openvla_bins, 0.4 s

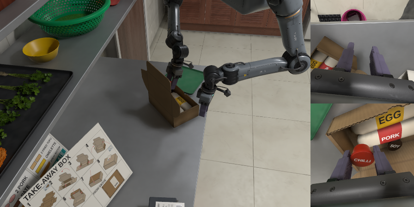R 85 -108 1667, -23 80 56, 39 60 -70, 46. L 235 38 1423, -7 79 61, -40 54 -74, 36. Base. Camera 1155, -5 -74 -67

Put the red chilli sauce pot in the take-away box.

95 153 103 127 108 110 121 128 128 128 128 128 128 98 128 128 128
